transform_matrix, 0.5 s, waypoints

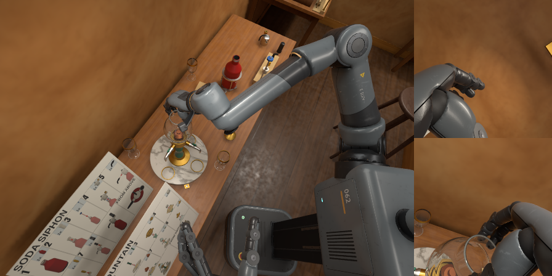R 605 -290 378, 1 1 -100, 76 -65 0, 49, tips 16 14 124, 27 79 125, 6 78 124, -14 43 57. L 476 54 617, 20 -98 7, -98 -20 -2, 96, tips 17 13 122, 29 -106 123, 6 -107 125, -18 -107 121. Base. Camera 537 85 1012, -5 -44 -90, -99 -10 10
right matrix: 0.653 0.757 0.006 0.605 0.757 -0.653 0.013 -0.290 0.014 -0.004 -1.000 0.378; gripper: 0.049; thumb: 0.016 0.014 0.124; index: 0.027 0.079 0.125; middle: 0.006 0.078 0.124; ring: -0.014 0.043 0.057
left matrix: -0.030 -0.980 0.198 0.476 0.062 -0.199 -0.978 0.054 0.998 -0.017 0.067 0.617; gripper: 0.096; thumb: 0.017 0.013 0.122; index: 0.029 -0.106 0.123; middle: 0.006 -0.107 0.125; ring: -0.018 -0.107 0.121
base: 0.000 0.000 0.000

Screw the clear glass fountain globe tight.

right matrix: 0.229 0.973 -0.004 0.608 0.973 -0.229 0.005 -0.290 0.004 -0.005 -1.000 0.378; gripper: 0.059; thumb: 0.016 0.007 0.124; index: 0.027 0.086 0.125; middle: 0.006 0.085 0.124; ring: -0.013 0.042 0.056
left matrix: -0.029 -0.980 0.198 0.477 0.062 -0.199 -0.978 0.055 0.998 -0.016 0.067 0.616
